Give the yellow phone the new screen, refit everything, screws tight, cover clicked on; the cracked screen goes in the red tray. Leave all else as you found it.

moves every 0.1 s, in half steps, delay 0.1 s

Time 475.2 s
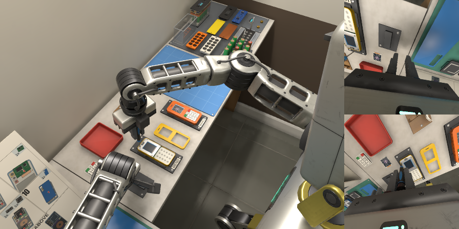C552 R481664355500600500558500581015e550615375 L472677317490598518453511413020e465605239

R500500497500382500500
R500500497500380500500
R500500497500380500500
R500500497500382500500
R502500497500382500500
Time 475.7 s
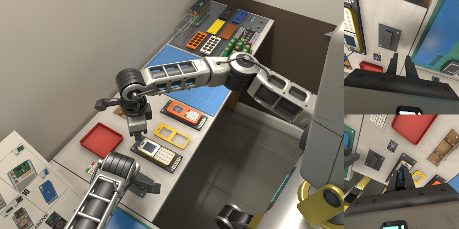C552 R481664355500600500455500589015e550616375 L472677317490598518453511413020e465605239

R502500497500380500500
R501500498500380500500
R501500498500380500500
R503500500500380500500
R504500501500382500500
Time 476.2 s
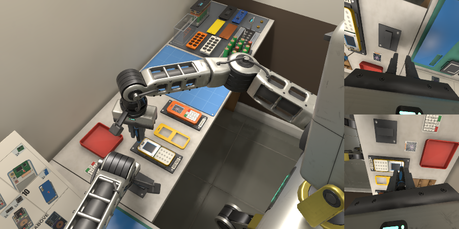C552 R482664354500600500400500500015e551617375 L472677317490598518453511413020e465605239

R504500501500382500500
R502500501501380498500
R502500501501380498500
R502500501500382500500
R502500504500382500500
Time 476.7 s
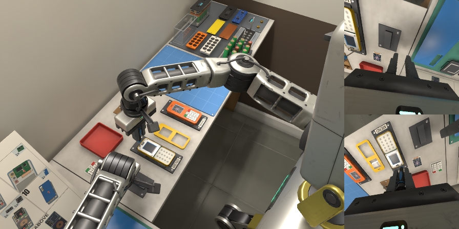C552 R482664355500600500454500411015e551617376 L472677317490598518453511413020e465605239

R500500503500388500500
R499500502500428500500
R500500500
hold
R500500500500500500500
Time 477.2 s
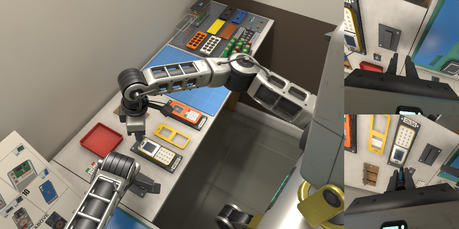C552 R482664355500600500506500400015e551618376 L472677317490598518453511413020e465605239

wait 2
R500502500
R500506500
R500508500
R500506500500508500500
R501506498500548500500
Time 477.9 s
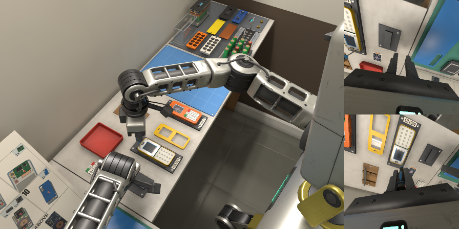C552 R482665355500600500504500400015e551618376 L472677317490598518453511413020e465605239

R500506497500592500500
R500506497498616499500
R497506498498620499500
R497506498500620500500
R498506499500620500500
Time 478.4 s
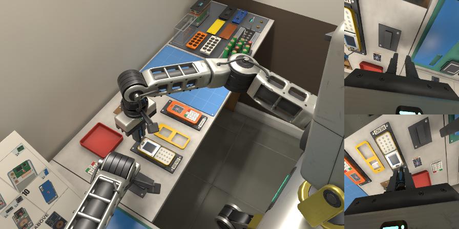C552 R482665354500600500419500441015e551618375 L472677317490598518453511413020e465605239

R497506500500620500500
R496506502500620500500
R496506502501622498500
R496506502500622500500
R498506503500620500500
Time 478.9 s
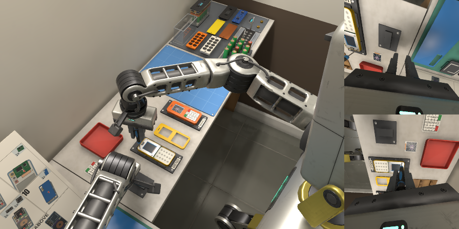C552 R481665354500600499411500545015e550617375 L472677317490598518453511413020e465605239

R498506503500620500500
R499506504501620498500
R499506504501620498500
R499506504501622498500
R501506506501622498500
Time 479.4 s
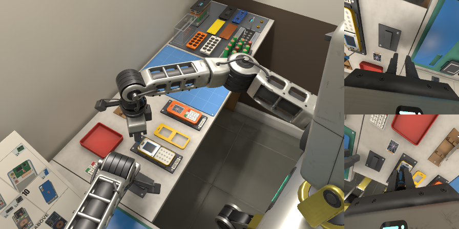C552 R481665355499600499499501600015e550616375 L472677317490598518453511413020e465605239

R502506504501620498500
R503506505501620498500
R505506504501620498500
R505506504501620498500
R505506504501620498500
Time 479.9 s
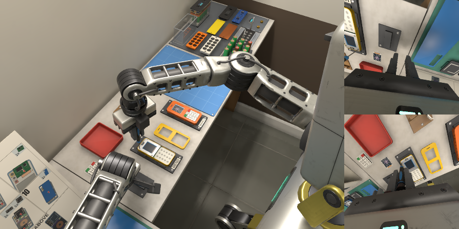C552 R481665355499600500588501547015e551616375 L472677317490598518453511413020e465605239

R505506504500622497500
R504506501500622497500
R504506501501620498500
R506506499501620498500
R504506498500612497500
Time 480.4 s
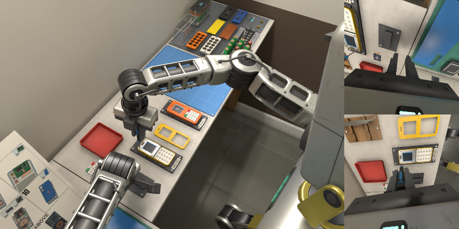C552 R482665355499600500582501443015e552614376 L472677317490598518453511413020e465605239

R503506500500572497500
R503506500500528497500
hold
hold
R502500501
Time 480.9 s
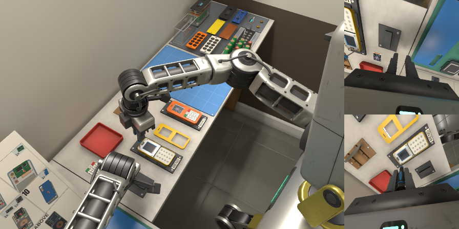C552 R482665355500600500560500420015e551614376 L472677317490598518453511413020e465605239

R502494501501492498500
R500494500500452500500
R497496500500408500500
R498500503500386500500
R497500500500382500500
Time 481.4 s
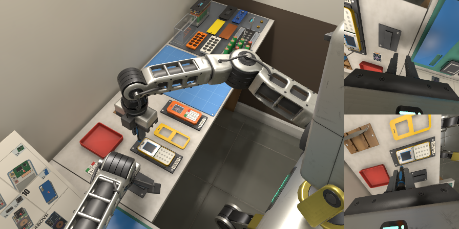C552 R482664356500600500593500464015e551614375 L472677317490598518453511413020e465605239

R497500500500380500500
R497500500500380500500
R496500499500382500500
R497500498500382500500
R497500498500380500500
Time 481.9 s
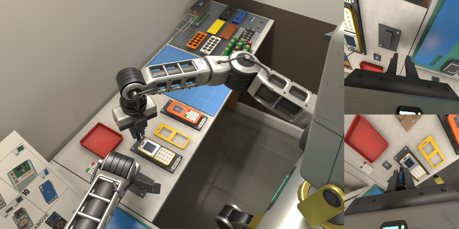C552 R481664356500600500575500566015e550615375 L472677317490598518453511413020e465605239

R500500497499380502500
R500500497499380502500
R500500497500380500500
R500500497500382500500
R500500497500382500500
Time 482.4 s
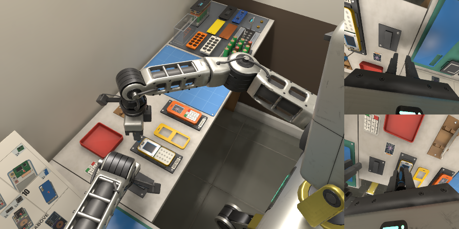C552 R481664355500600500465500594015e550616375 L472677317490598518453511413020e465605239

R501500498500380500500
R502500497500380500500
R502500497500380500500
R504500498500382500500
R503500500500382500500
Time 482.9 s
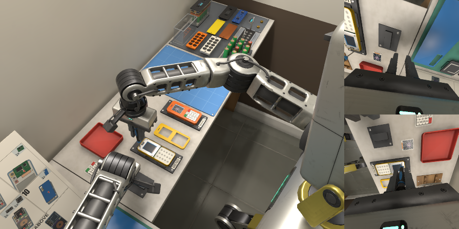C552 R482664354500600500401500511015e550617375 L472677317490598518453511413020e465605239

R503500500500380500500
R503500500500380500500
R504500501500380500500
R503500502500380500500
R502500504500382500500
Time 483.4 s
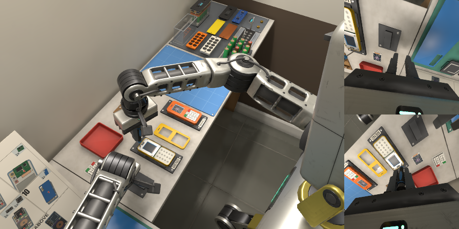C552 R482664354500600500436500423015e551617376 L472677317490598518453511413020e465605239

R500500503500382500500
R500500503500388500500
R500500503500428500500
hold
hold
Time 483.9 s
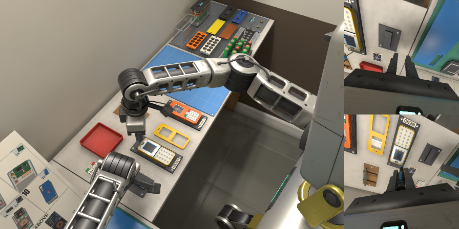C552 R483664355500600500506500400015e551618376 L472677317490598518453511413020e465605239

hold
R500504500500500500500
R500506500
R500508500
R498506499500508500500
R498506499500548500500
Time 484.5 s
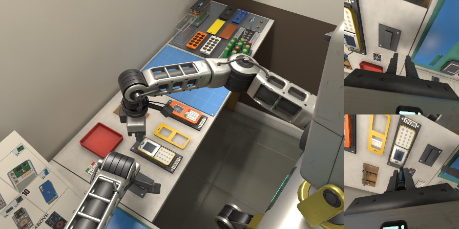C552 R483665355500600500505500400015e551618376 L472677317490598518453511413020e465605239

R498506496500592500500
R498506496500614500500
R497506498500620500500
R497506498500622500500
R497506498500620500500
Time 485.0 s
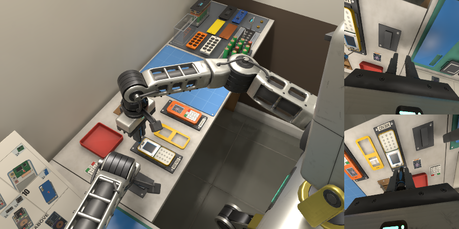C552 R482665354501600500427500432015e551618375 L472677317490598518453511413020e465605239

R496506499499620502500
R496506499499620502500
R496506499500620500500
R496506499500620500500
R496506502500620500500
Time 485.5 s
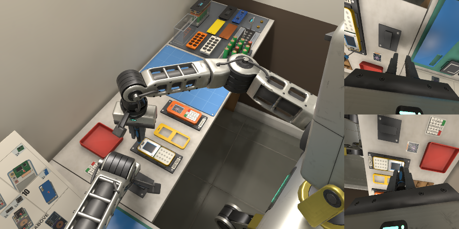C552 R482665354500600500406500534015e550617375 L472677317490598518453511413020e465605239

R496506502500622500500
R498506503502622501500
R498506503502620501500
R499508504500620500500
R499508504500620500500
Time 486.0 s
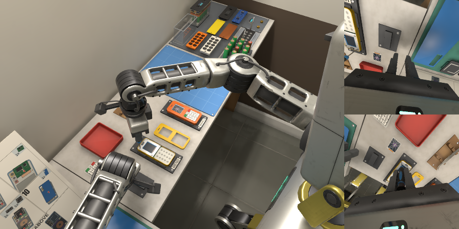C552 R481665355500600500487500599015e550617375 L472677317490598518453511413020e465605239

R500508503502620501500
R500508503502620501500
R500508503500622500500
R503508502500622500500
R503508502500620500500
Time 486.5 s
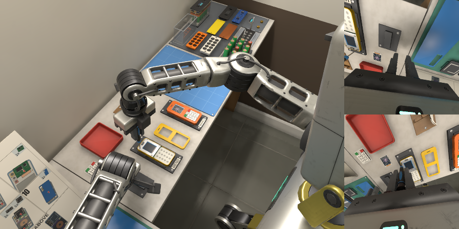C552 R481665356500600500582500557015e551616375 L472677317490598518453511413020e465605239

R503508502500620500500
R503508500500620497500
R503508500501620498500
R503508500501622498500
R503508500500614500500
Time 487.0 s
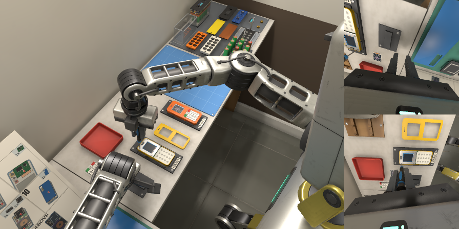C552 R482665355500600500588500453015e551615375 L472677317490598518453511413020e465605239

R502508501500572500500
R502506501500528500500
hold
hold
R500500500
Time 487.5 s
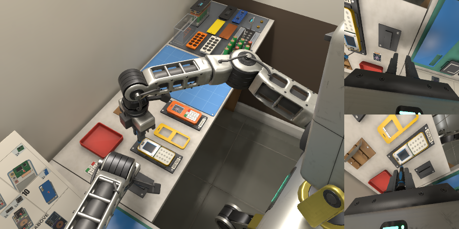C552 R482665355500600500560500420015e552615376 L472677317490598518453511413020e465605239

R499494502501492498500
R499494502501452498500
R499496502500408500500
R499500502500386500500
R497500500500382500500
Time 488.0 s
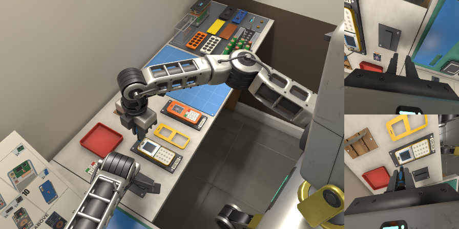C552 R482664356500600500589500455015e551615375 L472677317490598518453511413020e465605239

R496500499500380500500
R496500499500380500500
R497500500500382500500
R498500499500382500500
R497500498499380502500
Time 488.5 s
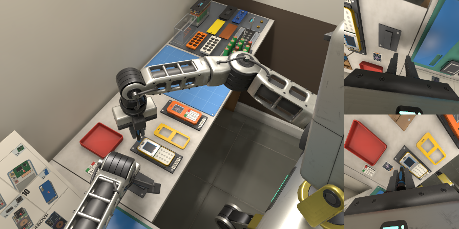C552 R481664356500600500575500567015e550616375 L472677317490598518453511413020e465605239

R498500496500380500500
R500500497500382500500
R500500497500382500500
R500500497500380500500
R500500497500380500500
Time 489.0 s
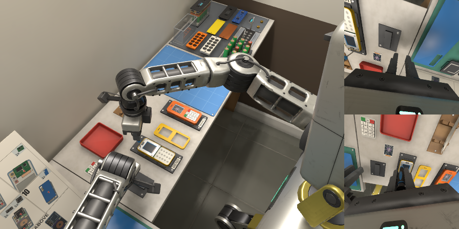C552 R481664355500600500475500597015e550616375 L472677317490598518453511413020e465605239

R502500497500380500500
R502500497500382500500
R503500500500382500500
R503502500500380500500
R503502500500380500500
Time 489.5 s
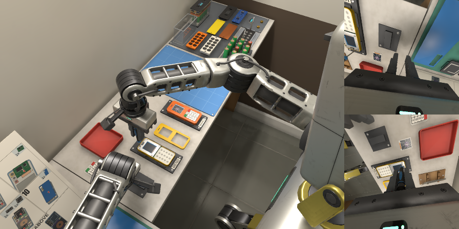C552 R482665354500600500402500522015e550617375 L472677317490598518453511413020e465605239

R504500498500382500500
R503500500500382500500
R502500501500380500500
R503500502500380500500
R503500502501380498500
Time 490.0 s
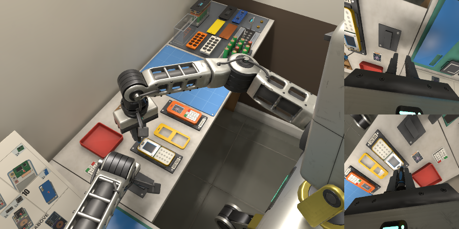C552 R482665354500600500428500431015e551618376 L472677317490598518453511413020e465605239

R502500504501382498500
R500500503500390500500
R500500503500430500500
R500500500500472500500
R500500500
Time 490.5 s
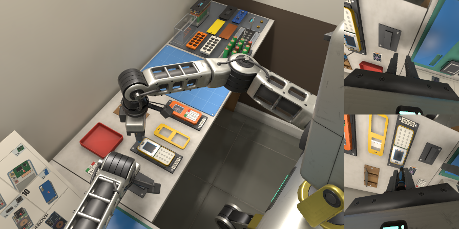C552 R483665355500600500505500400015e551618376 L472677317490598518453511413020e465605239

hold
hold
R500502500
R498504499
R498506499
R500506500500508500500
